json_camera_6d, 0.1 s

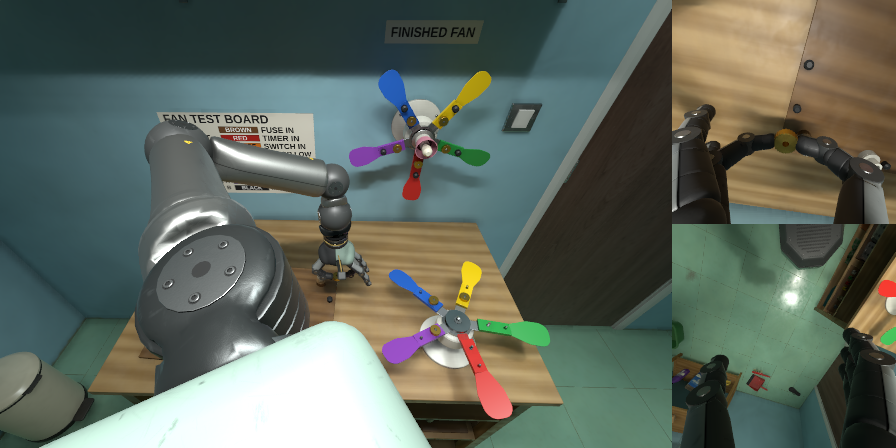R 540 326 136, 0 74 67, -44 -60 66, 126, tips 0 -75 145, 23 74 147, 0 74 147, -23 74 147. L 5 149 817, 3 74 68, -100 7 -3, 18, tips 0 21 128, 23 -82 143, 0 -15 131, -23 -83 143. Base. Head 64 42. Camera 786, 0 -74 -67
{"right": {"position": [0.540, 0.326, 0.136], "rotation": [-0.898, 0.297, -0.326, -0.441, -0.604, 0.664], "gripper": 0.126, "thumb": [0.000, -0.075, 0.145], "index": [0.023, 0.074, 0.147], "middle": [0.000, 0.074, 0.147], "ring": [-0.023, 0.074, 0.147]}, "left": {"position": [0.005, 0.149, 0.817], "rotation": [0.066, 0.672, -0.737, -0.997, 0.069, -0.027], "gripper": 0.018, "thumb": [0.000, 0.021, 0.128], "index": [0.023, -0.082, 0.143], "middle": [0.000, -0.015, 0.131], "ring": [-0.023, -0.083, 0.143]}, "base": [0.000, 0.000, 0.000], "head": [1.114, 0.739]}

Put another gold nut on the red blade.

{"right": {"position": [0.540, 0.326, 0.135], "rotation": [-0.898, 0.298, -0.325, -0.441, -0.605, 0.663], "gripper": 0.126, "thumb": [0.000, -0.075, 0.145], "index": [0.023, 0.074, 0.147], "middle": [0.000, 0.074, 0.147], "ring": [-0.023, 0.074, 0.147]}, "left": {"position": [0.070, 0.150, 0.803], "rotation": [-0.003, 0.673, -0.740, -0.999, 0.022, 0.024], "gripper": 0.004, "thumb": [0.000, 0.018, 0.127], "index": [0.023, -0.082, 0.143], "middle": [0.000, -0.010, 0.129], "ring": [-0.023, -0.083, 0.143]}, "base": [0.000, 0.000, 0.000], "head": [1.113, 0.739]}
